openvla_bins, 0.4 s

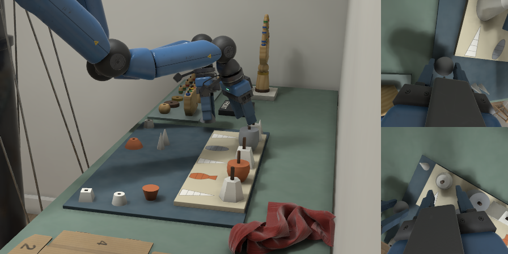R 161 -31 1730, 32 83 46, 45 30 -84, 55. L 59 -35 1869, 10 99 5, -21 7 -98, 49. Base. Camera 1382, 1 -95 -32

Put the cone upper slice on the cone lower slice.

78 131 75 127 153 136 128 157 118 66 128 128 128 118 128 128 128
